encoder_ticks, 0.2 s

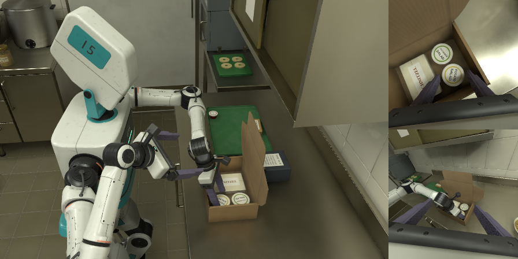R joints 76 75 -21 139 -71 73 48, 356 -155 1234, 60 62 -52, 54 -78 -31, 128. L joints 86 10 -91 97 -112 84 75, 477 -39 905, 31 -7 -95, -22 -98 0, 81. Torso joints 358. Base. Camera 399 -917 1916, -2 79 -61, 100 2 0
2917,2905,1811,3629,1236,2882,2589,128,3026,2165,1009,3147,772,2998,2903,81,358,0,0,2048

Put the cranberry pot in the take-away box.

2915,2906,1810,3631,1234,2880,2588,128,3071,2193,1035,3191,820,3033,2919,81,359,0,0,2048
